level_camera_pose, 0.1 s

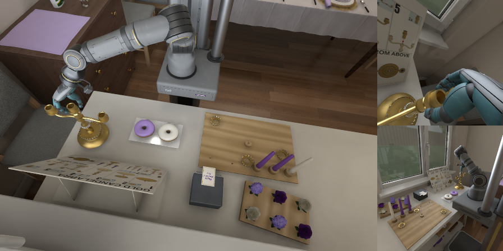R -404 597 426, 2 100 1, -91 2 -42, 39, tips 13 14 105, 18 65 105, 4 65 106. Base. Camera 1597, 4 86 52, 100 -5 0
R399649356502600501409502458039t500500500i500500500m500500500 B500500500

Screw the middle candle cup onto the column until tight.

R399649356500600501441501419039
